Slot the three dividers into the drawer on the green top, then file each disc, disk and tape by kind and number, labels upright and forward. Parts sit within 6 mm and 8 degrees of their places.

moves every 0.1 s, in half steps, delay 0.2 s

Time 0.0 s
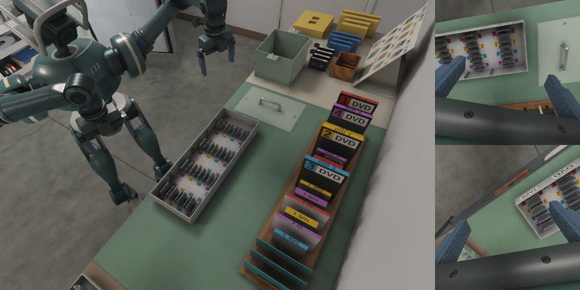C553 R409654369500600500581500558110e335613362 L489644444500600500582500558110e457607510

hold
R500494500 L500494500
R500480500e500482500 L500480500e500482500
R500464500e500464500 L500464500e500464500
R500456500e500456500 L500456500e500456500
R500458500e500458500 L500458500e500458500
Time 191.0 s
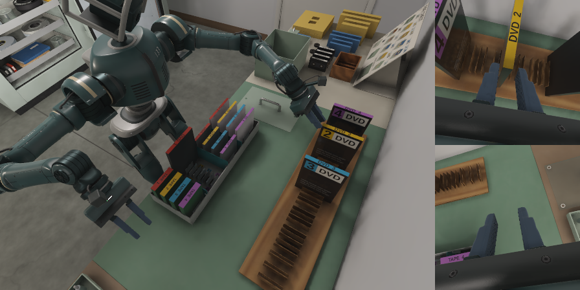C553 R445653300559570460443500418030e342639334 L580675398560570461446499416024e522649490

L523528484
L518522489
L509512494
hold
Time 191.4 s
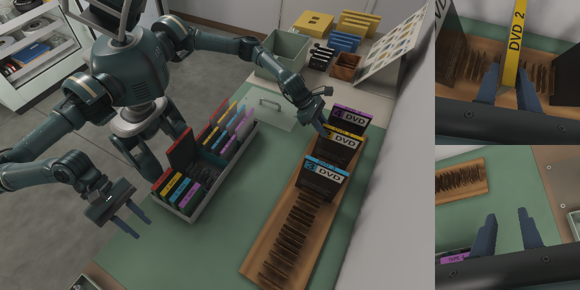C553 R444653300559570460443500418030e342639334 L585682395559570461446499416024e521652484

hold
L500498500500500500476
hold
hold
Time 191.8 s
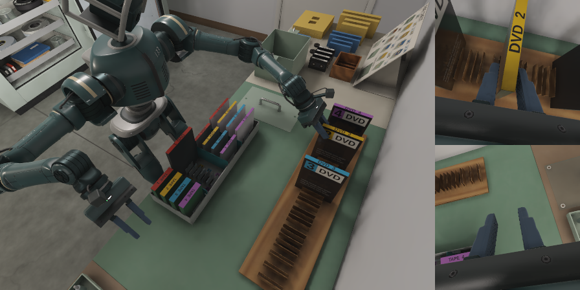C553 R444653300559570460443500418030e342639334 L586683394560570461446499416024e521652483

hold
hold
hold
L495480503
L489458506500502500500
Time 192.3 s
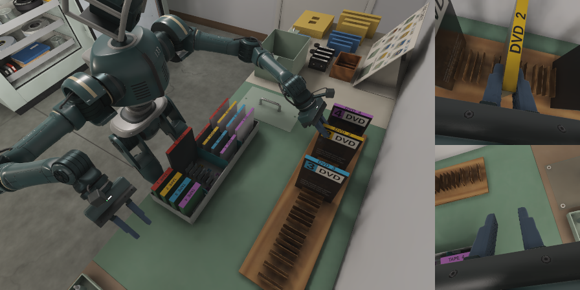C553 R444653300559570460443500418030e342639334 L586683394560570461446499416014e521652483

L480436511500510500500
L469426513500522500500
L457438511502530500500
L444458506502534500500
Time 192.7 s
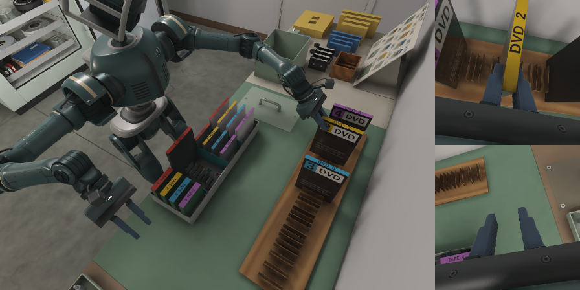C553 R445653300559570460443500418030e342639334 L582672396557570458441499419014e522649485

L427472499502534500500
L412478494502536502500
L402482491502536502500
L398484490502536500500
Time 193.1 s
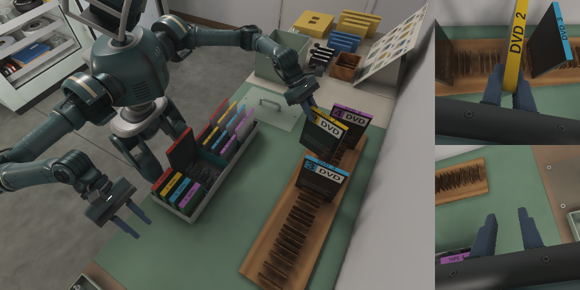C553 R445653300559570460443500418030e342639334 L568663396545571446423501437014e523646494

L398486492504536501500
L396486492504536501500
L398484490502536500500
L398484492502536500500
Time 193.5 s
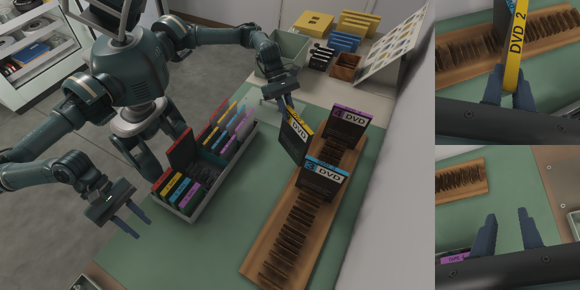C553 R444653300559570460443500418030e342639334 L546659394529572437408502460014e523646498

L396484492502536502500
L396484492502536502500
L396484494502536500500e500486486
L396484494502536500500e500486480
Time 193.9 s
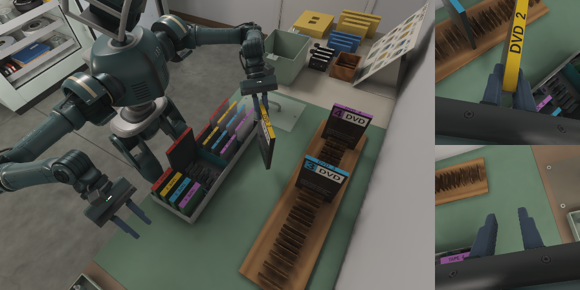C553 R444653300559570460443500418030e342639334 L523656392511573433401502486014e523645497

L397484494504536501500
L397486494504536501500
L397484494502536500500
L397484496502536502500
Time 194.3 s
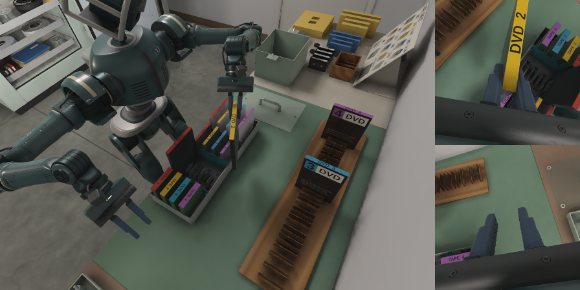C553 R445653300559570460443500418030e342639335 L500653390492575434401502514014e523643492

L399486496502536502500
L401494497502534500500
L415520497502530500500
L435544499502522500500
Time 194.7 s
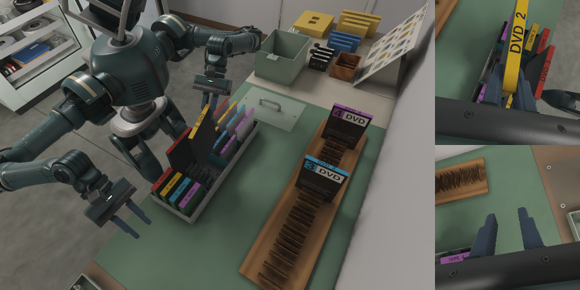C553 R445653300559570460443500418030e342639335 L478650388474576440409501541014e522641483

L464550500500512502500
L486538500
L498522502500502500500
hold
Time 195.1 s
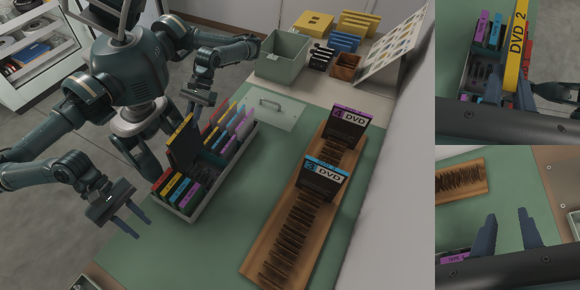C553 R444653300559570460443500418030e342639335 L466658388466576445415500553014e520645476

hold
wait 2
L502508500
L500518500
L500520500
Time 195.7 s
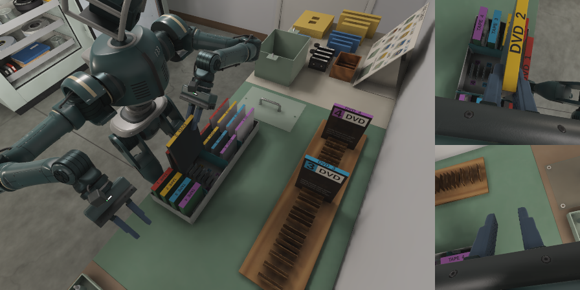C553 R444653300559570460443500418030e342639335 L466660388466576445415500553014e520647477

L500516500
L498514498
L498512498
L502512502495500503500
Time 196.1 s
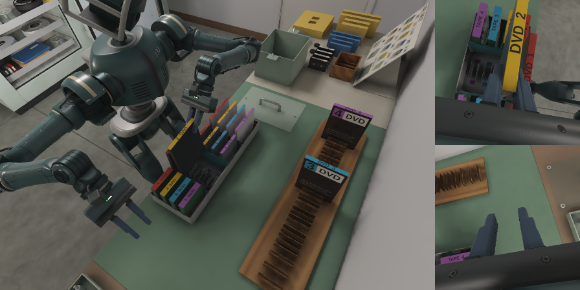C553 R444653300559570460443500418030e342639335 L466664388466576445415500553014e520649478

L505518509493500507500
L510540514491500506500
L511558516489500506500
L506554511493500505500
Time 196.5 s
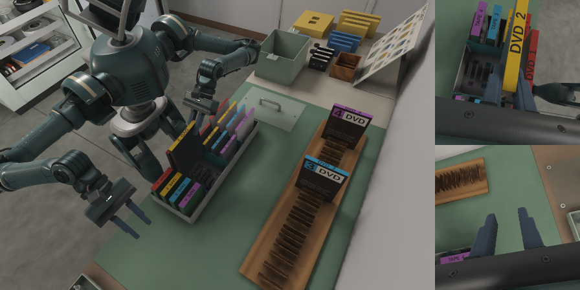C553 R444653300559570460443500418030e342639335 L467670389464573442415500553014e520655483

L501540504
L500536500500500500500
L500534498
L500524500
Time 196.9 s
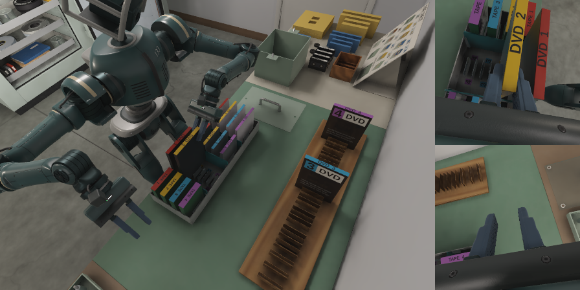C553 R444653300559570460443500418030e342639335 L467679390462570439415500553014e519662488

L500514500
hold
hold
hold
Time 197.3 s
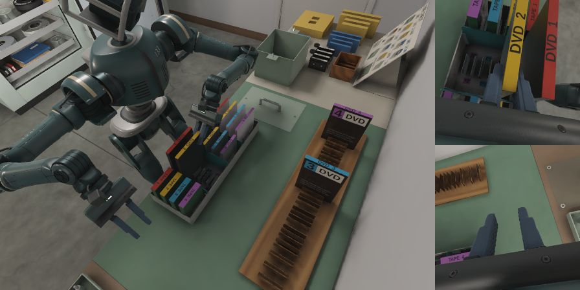C553 R444653300559570460443500418030e342639335 L468684390462570439415500553014e519665489

L500502500500500500510
hold
hold
hold
L505490507
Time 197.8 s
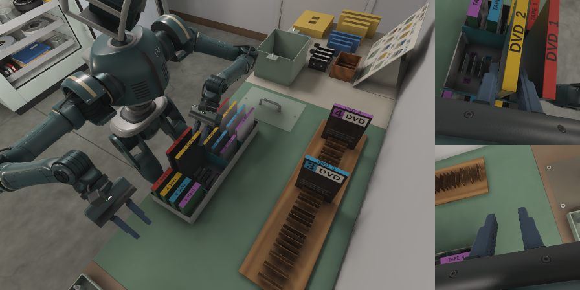C553 R444653300559570460443500418030e342639335 L468684390462570439415500553024e519665489

L513476521
L525454529500498500500
L535432531500492500500
L546418518500484500500
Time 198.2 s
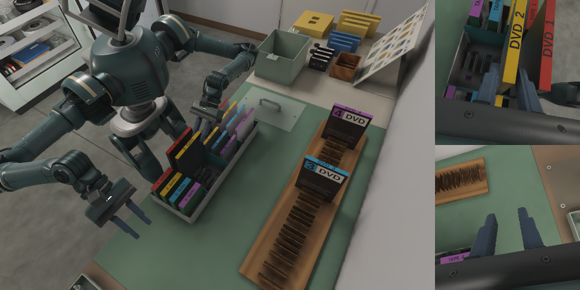C553 R444653300559570460443500418030e342639335 L469680393462570439415500553024e519663491

L552416495500476500500
L557424478500468500500
L560440472502464500500e507454485
L562456472500464500500e504460489
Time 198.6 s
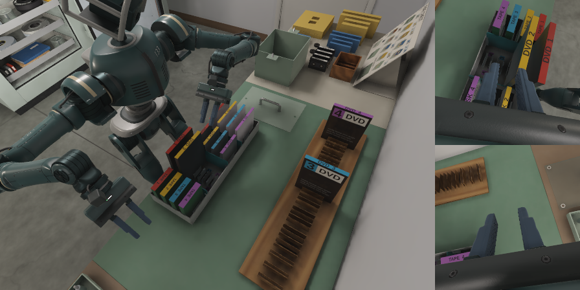C553 R444653300559570460443500418030e342639335 L480662395472569434408501540024e522654496

L561472474500464500500
L563486475500464500500
L563500475500464500500
L563506475498462500500
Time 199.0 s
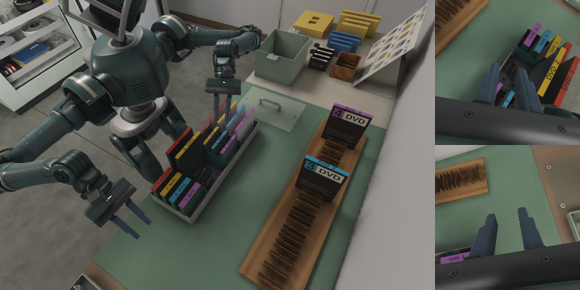C553 R444653300559570460443500418030e342639334 L494654390490570429401500513024e523646493

L563510477498462500500
L561512476500464498500
L561512476500464498500
L561514478500464500500
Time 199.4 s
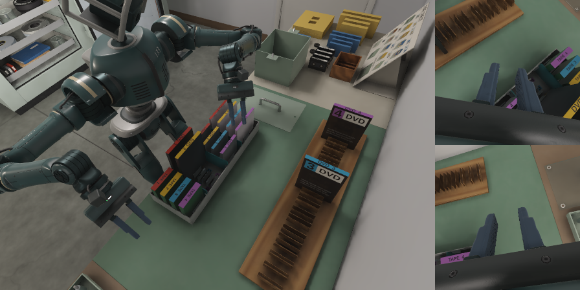C553 R444653300559570460443500418030e342639334 L508655385510570429401499485024e523645491

L563512479500464500500
L563512479500464500500
L563512479500462500500
L560512480500462500500
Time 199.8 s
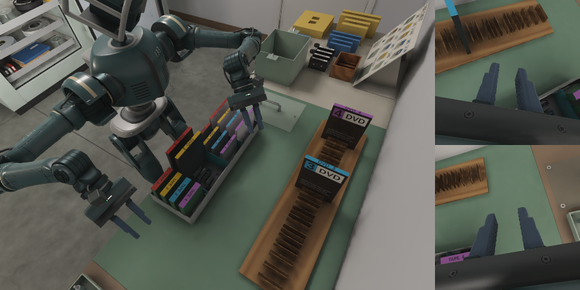C553 R444653300559570460443500418030e342639334 L522658380529570435409499458024e522644485

L560514480500464498500
L560512480500464498500
L560512480500464500500
L561516478498466500500
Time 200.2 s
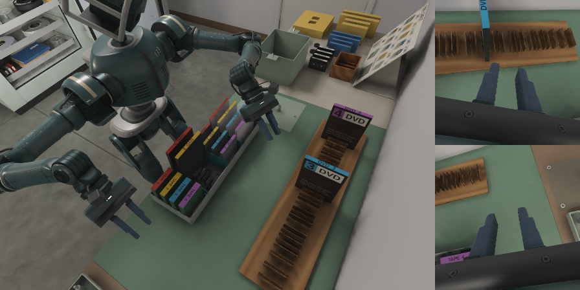C553 R444653300559570460443500418030e342639334 L536661376546570446424499435024e520644477

L563526477500468500500
L555530477500478500500
L538528480500490498500
L521520487500496498500
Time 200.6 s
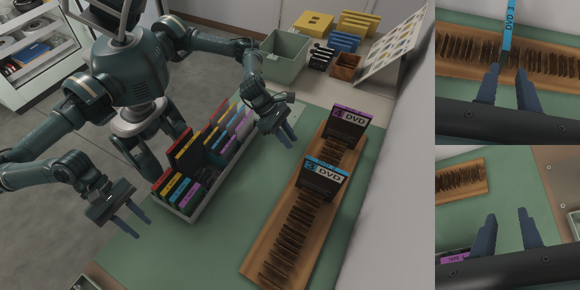C553 R444653300559570460443500418030e342639334 L549666371557571459443499418024e517644467

L507510495
hold
hold
hold
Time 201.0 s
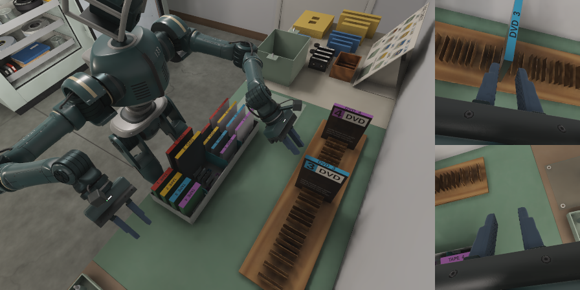C553 R445653300559570460443500418030e342639334 L553670369559571461446499416024e515645463

L511512494
L521524485
L526532480
L528536481
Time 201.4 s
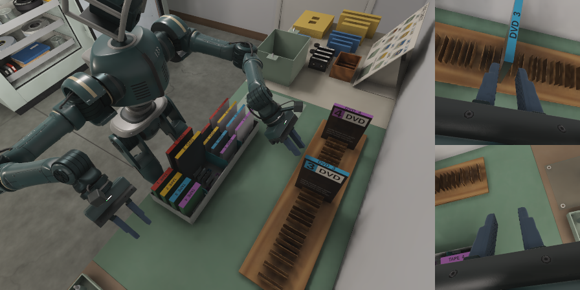C553 R444653300559570460443500418030e342639334 L555671368559571461446499416024e515645463

L528536481
L527532483
L523526484
L516522489
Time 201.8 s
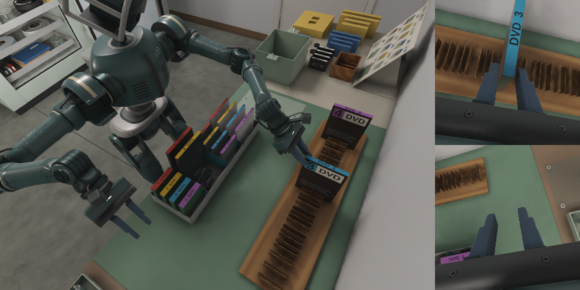C553 R444653300559570460443500418030e342639334 L561679364559571461446499416024e512648458

L509512494
hold
hold
L500500502500500500476
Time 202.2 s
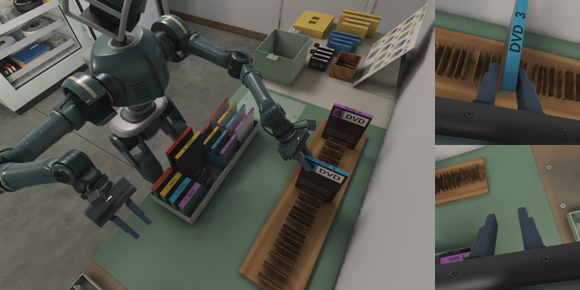C553 R445653300559570460443500418030e342639334 L565683361559571461446499416024e510649454

hold
hold
L500500500
hold
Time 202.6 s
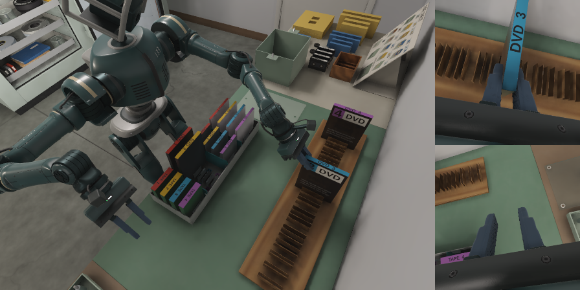C553 R444653300559570460443500418030e342639334 L564683362559571461446499416014e510649454

hold
L495480503
L491458506500502500500
L480438511500510500500
L471432513500520500500
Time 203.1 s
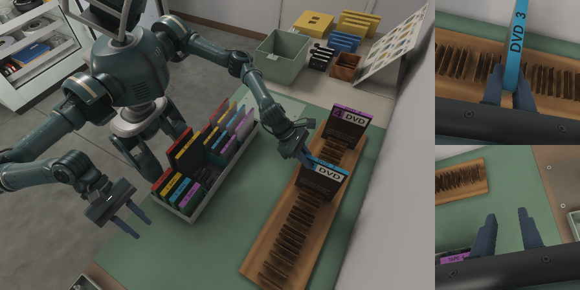C553 R445653300559570460443500418030e342639334 L564680362559571461446499416014e510649455

L463448514502530500500
L455466514502534500500
L445476515502534500500
L437482513502536500500
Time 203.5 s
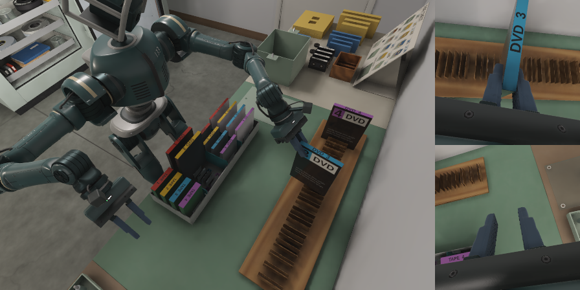C553 R445653300559570460443500418030e342639334 L557668365552571452432500427014e515644462

L431486512502536502500
L427486513502536502500
L424486515504536501500
L424486515504536501500
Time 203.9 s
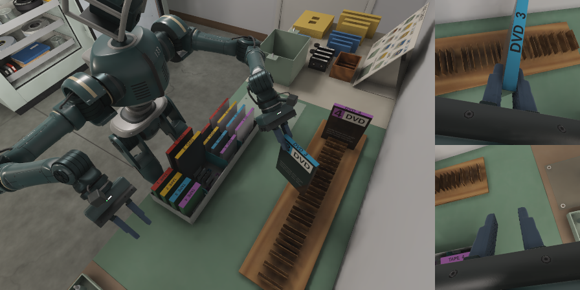C553 R445653300559570460443500418030e342639334 L542664368537572441415500447014e518645471

L426486515502534500500
L426488515502534500500e506494521
L426488517502536500500
L426486517502536500500
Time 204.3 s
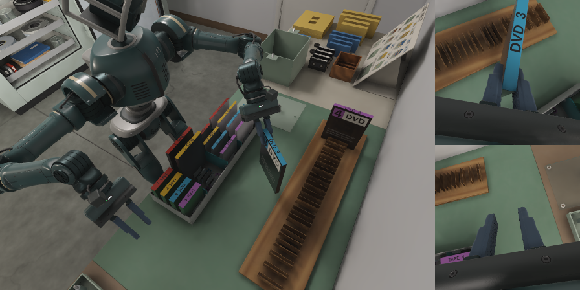C553 R444653300559570460443500418030e342639334 L526660371520573435404502472014e520645476

L426486517502536502500
L426486517504536503500
L428486518504534501500
L426484517502534500500
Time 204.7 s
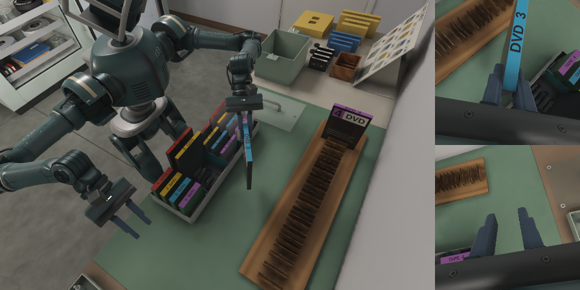C553 R444653300559570460443500418030e342639334 L509657374502574433400501499014e521644480

L426486517502536500500
L427486520502536500500
L427486520502534500500
L427490520502534500500
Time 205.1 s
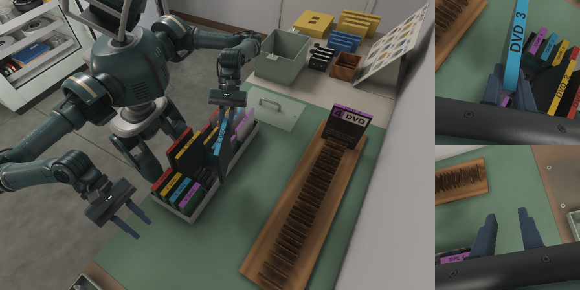C553 R444653300559570460443500418030e342639334 L493654378484575436403501526014e521644479

L434506517502532502500
L444524517502526502500
L468532511502516500500
L487532504
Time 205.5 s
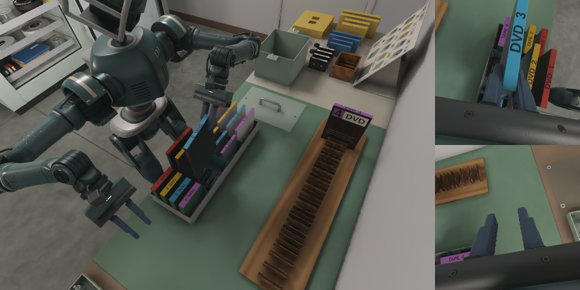C553 R444653300559570460443500418030e342639334 L476655382467576444414500550014e520645475

L496520499500502500500
hold
hold
hold
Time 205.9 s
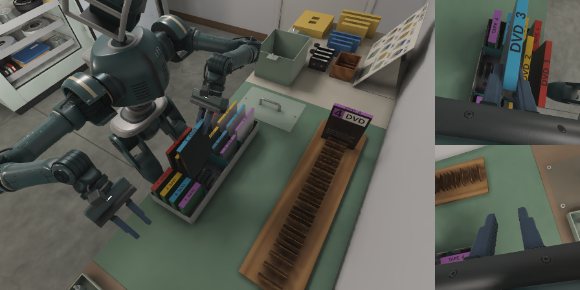C553 R445653300559570460443500418030e342639334 L475660383466577446415500553014e520648476

L502510500
L500518500
L500520500
L500516500
L498512500
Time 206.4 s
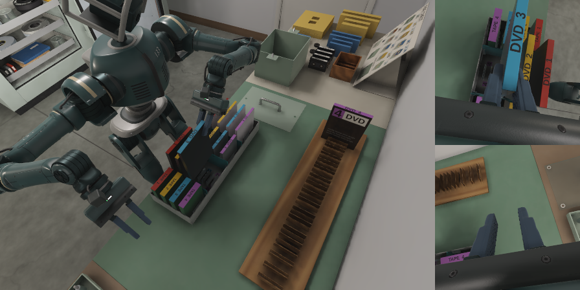C553 R445653300559570460443500418030e342639334 L475662383466577445415500553014e520649476

L498510498498500502500
L502514502495500503500
L506520509493500505500
L510540514491500506500
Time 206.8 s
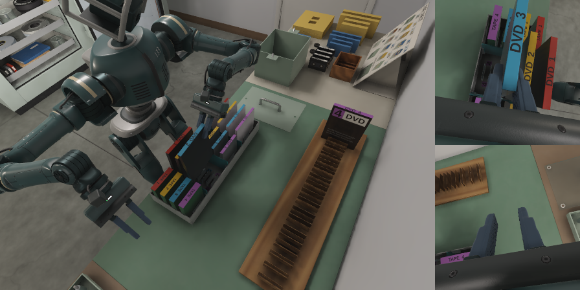C553 R444653300559570460443500418030e342639334 L474665382466576445415500553014e519651476

L509558516488500508500
L506554511
L503540505
L500534500
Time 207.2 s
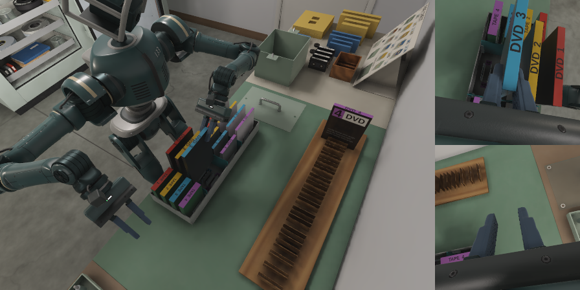C553 R444653300559570460443500418030e342639334 L476674385463571440415500553014e520660485

L500534500
L500526500
L500514500
hold
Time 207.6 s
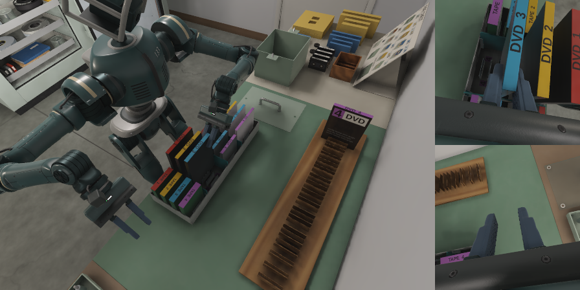C553 R444653300559570460443500418030e342639334 L476682385462570439415500553014e519664487

hold
L500502500500500500510
hold
hold
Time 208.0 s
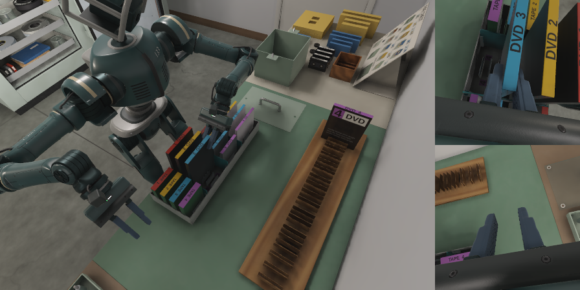C553 R444653300559570460443500418030e342639334 L476684385462570439415500553014e518665488

hold
L502496502
L508484512
L518470524
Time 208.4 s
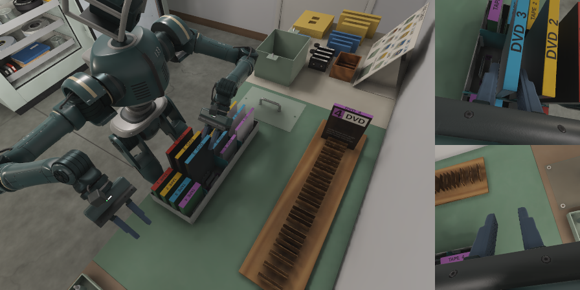C553 R444653300559570460443500418030e342639334 L476684385462570439415500553024e518665488

L534450537500496500500
L550438541500490500500
L565440534500480500500
L579450524500470500500
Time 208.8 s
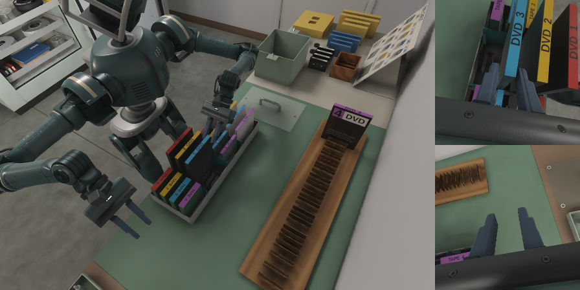C553 R444653300559570460443500418030e342639334 L481677390463570439414500552024e520662493

L586462519500466500500
L588472520500464500500
L586482519500464500500
L586490521500464500500
